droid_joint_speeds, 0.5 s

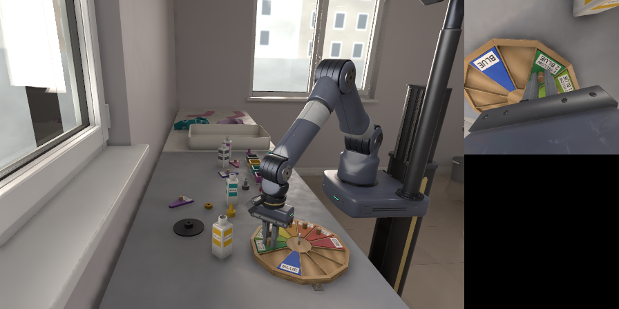R joints -37 55 73 0 51 -13, 482 317 32, 0 0 -100, 76 -65 0, 14. Torso joints 501. Base. Camera 678 1009 531, -11 -94 -32, -99 10 3

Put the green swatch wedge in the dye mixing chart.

[0.00, 0.00, 0.00, -0.01, 0.00, 0.01, 0.77, 0.000, 0.000, 0.000, 0.000]
